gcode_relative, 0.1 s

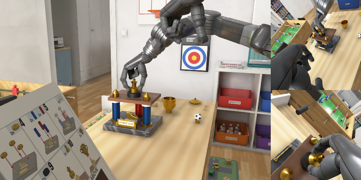R 559 -295 901, 0 0 -100, 98 -20 0, 26, tips 16 26 124, 24 67 125, 7 68 125, -10 42 56, -22 41 51. L 449 25 1079, -12 -6 -99, -50 87 0, 28, tips 16 -17 107, 16 -76 108, 6 -44 74, -10 -40 66, -21 -39 60. Base. Camera 596 604 1125, -4 -97 -25, -100 5 0

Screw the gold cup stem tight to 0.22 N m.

T1 G91 G1 X0.3 Y0.4 Z0.0 A0.0 B-0.1 C-10.9 S11.8
T2 G91 G1 X0.2 Y0.5 Z-0.1 A0.0 B0.0 C0.0 S27.5
